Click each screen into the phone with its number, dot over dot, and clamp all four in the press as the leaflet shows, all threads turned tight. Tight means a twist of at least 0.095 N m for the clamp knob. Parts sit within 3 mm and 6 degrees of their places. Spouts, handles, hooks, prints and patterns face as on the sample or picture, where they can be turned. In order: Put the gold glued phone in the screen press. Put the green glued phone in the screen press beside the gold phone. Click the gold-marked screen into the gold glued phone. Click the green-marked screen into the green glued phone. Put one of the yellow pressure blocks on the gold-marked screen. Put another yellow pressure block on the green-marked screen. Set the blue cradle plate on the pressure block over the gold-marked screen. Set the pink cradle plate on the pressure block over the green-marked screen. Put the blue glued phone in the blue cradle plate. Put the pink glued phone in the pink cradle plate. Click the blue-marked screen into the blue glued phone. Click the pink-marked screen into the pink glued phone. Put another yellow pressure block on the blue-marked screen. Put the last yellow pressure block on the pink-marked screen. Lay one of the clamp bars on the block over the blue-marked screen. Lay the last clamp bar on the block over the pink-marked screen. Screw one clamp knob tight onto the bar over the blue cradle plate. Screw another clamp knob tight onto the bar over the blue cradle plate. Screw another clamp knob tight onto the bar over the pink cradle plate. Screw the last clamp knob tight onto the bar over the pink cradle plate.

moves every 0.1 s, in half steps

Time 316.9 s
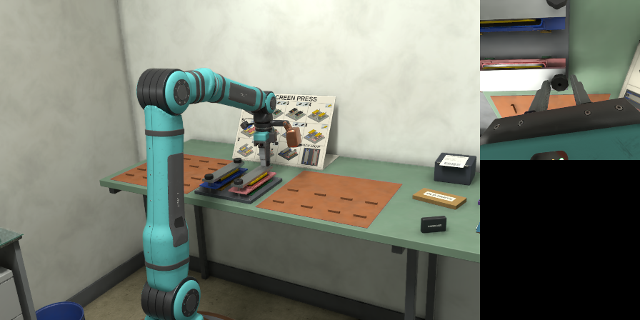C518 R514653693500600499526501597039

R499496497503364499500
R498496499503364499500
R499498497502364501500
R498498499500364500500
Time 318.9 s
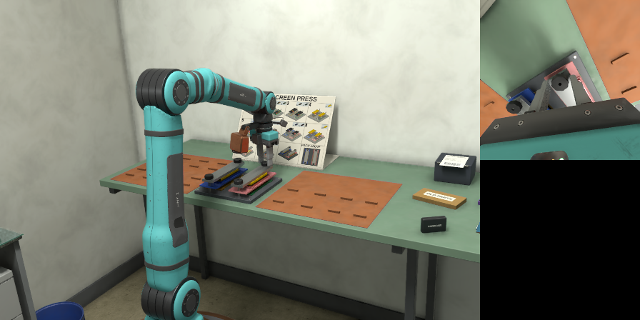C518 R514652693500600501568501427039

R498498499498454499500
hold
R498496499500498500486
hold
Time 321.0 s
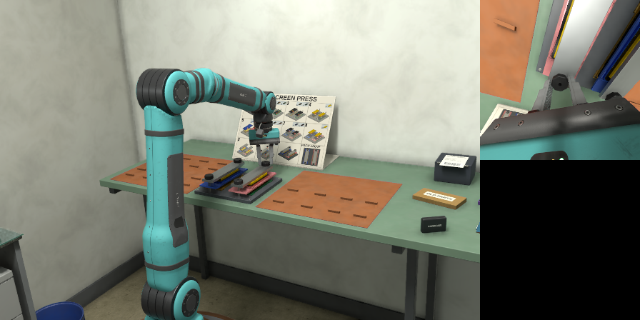C518 R514653693500600500400500508031

R498498499500636500500
R498498499500636500500
R498498499500638500500
R498498499500638500500
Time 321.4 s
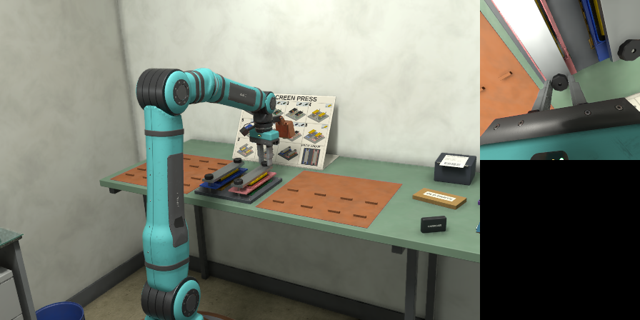C518 R514653693500600500439500579031

R498498499500636500500
R498498499500636500500
R498498499500636500500
R498498499500636500500
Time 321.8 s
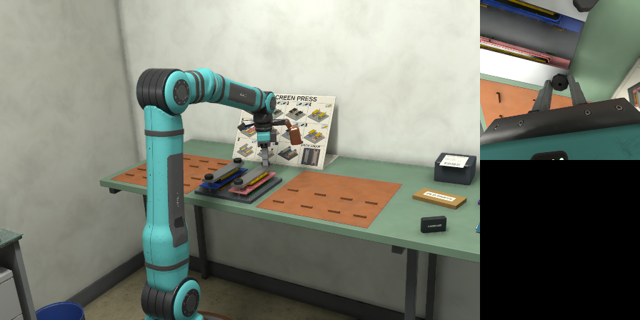C518 R514653693500600500518500598031

R498498499500636500500
R498498499500636500500
R498498499500636500500
R498498499500636500500
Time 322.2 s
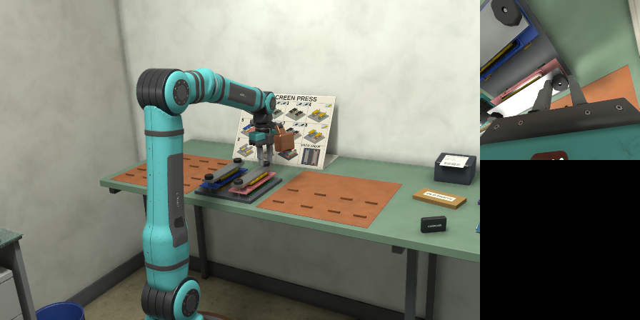C518 R514653693500600500585500553031

R498498499500636500500
R498498499500632500500
R498498499500606500500
R498498499500572500500
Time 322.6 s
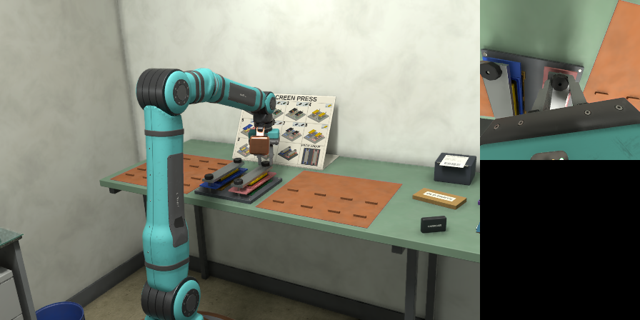C518 R514653693500600500597500477031

R498498499500536500500
hold
R498498499500504500500
hold
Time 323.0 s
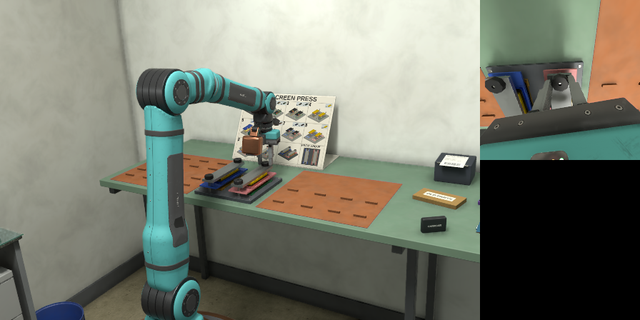C518 R514653693500600500592500462031

hold
R498498499500486500510
R498498499500468500508
R498498499500432500500
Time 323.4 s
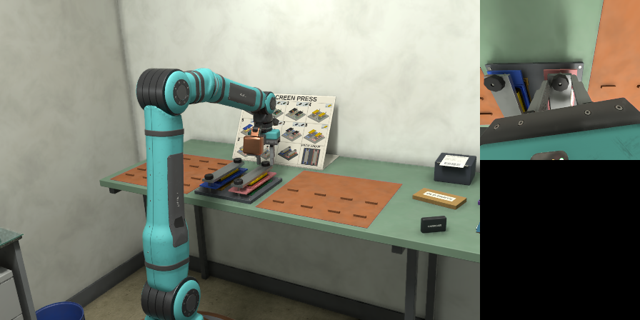C518 R514653693500600500595500468040

R499496497500398500500
R499496497500372500500
R499496497500364500500
R498498499500362500500
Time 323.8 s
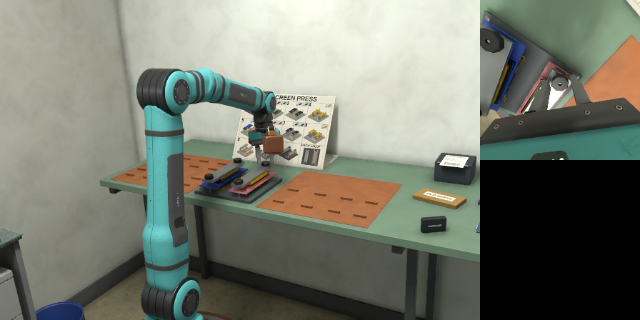C518 R514653693500600500593501536039

R498498499501364498500
R498498499503364499500
R499496497502364501500
R499496497500364500500
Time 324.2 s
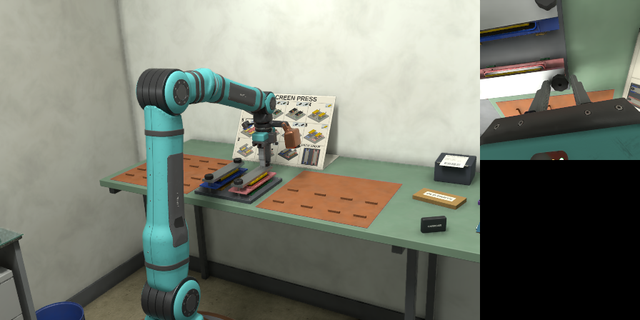C518 R514653693500600500536500593039

R498498499500364500500
R498498499501362498500
R498498499502362501500
R499496497502362501500
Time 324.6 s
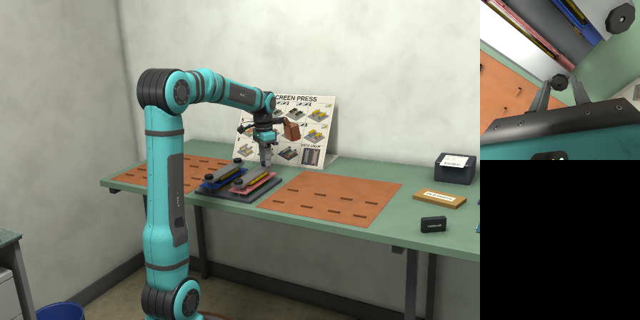C518 R514653693500600500455500589039

R499498497500364500500
R499498497500364500500
R498498499500364500500
R498498499502364501500
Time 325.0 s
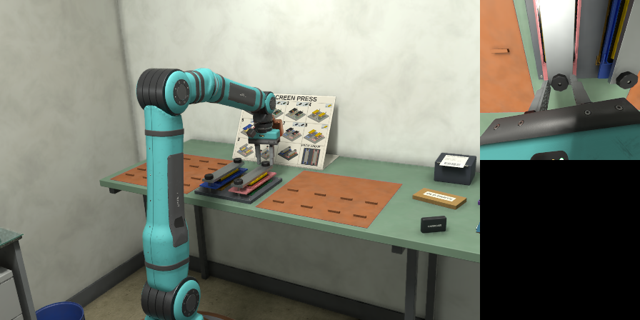C518 R514653693500600499403500526039

R498496499502364501500
R499496497500364500500
R499496497500362500500
R499498497500362500500
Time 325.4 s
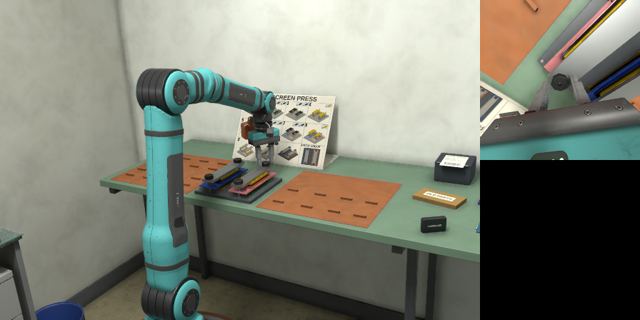C518 R514653693500600500416500446039

R498498499500364500500
R498498499500364500500
R498498499500364500500
R499498497499364502500
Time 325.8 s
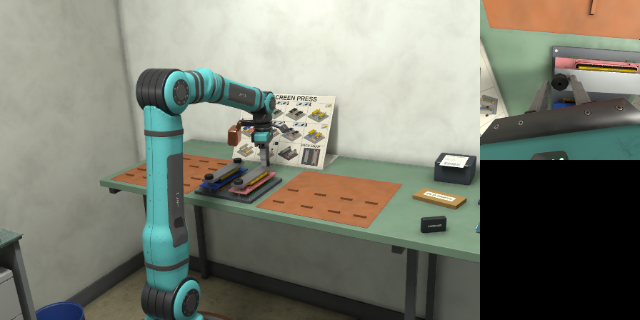C518 R514653693500600501484501401039

R499498497500364500500
R500498500498364499500
R498498499498370499500
R498498499498408499500
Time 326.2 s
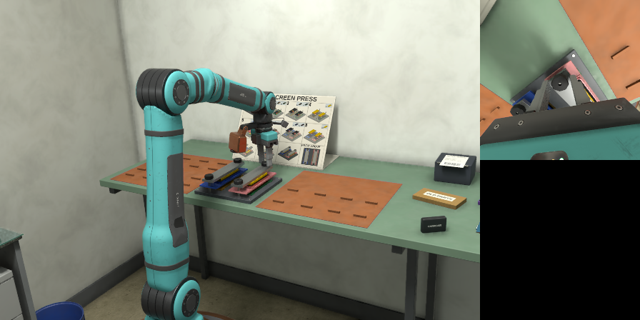C518 R514653693500600500561500421039

R498498499500454500500
hold
R498496499500500500486
hold
